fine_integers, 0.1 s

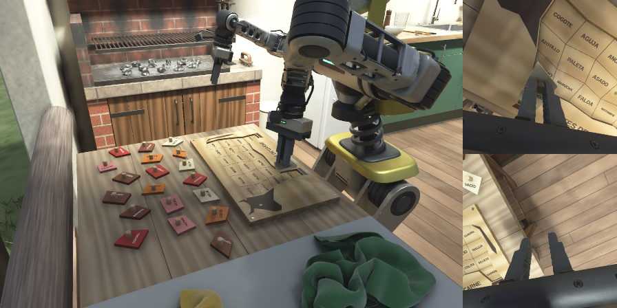R 315 -423 171, 24 -4 -97, -15 -99 1, 25. L 251 46 72, 12 7 -99, 42 -91 -1, 11. Base. Camera 613 746 498, -26 -84 -47, -95 30 0
31507,-42257,17118,30870,-2249,3818,2538,25095,4642,7180,-30209,-6637,-1991,1055,0,0,0

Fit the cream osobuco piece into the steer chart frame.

31537,-42245,17094,30876,-2246,3812,2538,23538,3669,5281,-30143,-7182,-1916,756,-8,2,1
